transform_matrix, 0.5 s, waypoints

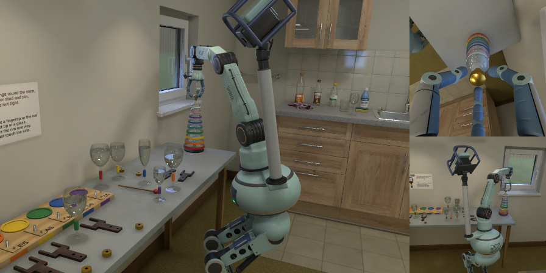R 229 -486 342, 0 1 -100, 19 -98 -1, 42, tips 0 -29 147, 25 15 147, -25 15 146. Base. Camera 244 1582 611, -4 -97 -24, -100 3 4
matrix: 0.982 0.188 0.001 0.229 0.188 -0.982 0.010 -0.486 0.003 -0.009 -1.000 0.342; gripper: 0.042; thumb: 0.000 -0.029 0.147; index: 0.025 0.015 0.147; middle: -0.025 0.015 0.146
base: 0.000 0.000 0.000

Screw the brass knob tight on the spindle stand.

matrix: 0.309 0.951 0.004 0.229 0.951 -0.309 0.013 -0.486 0.013 -0.001 -1.000 0.343; middle: -0.026 0.014 0.146
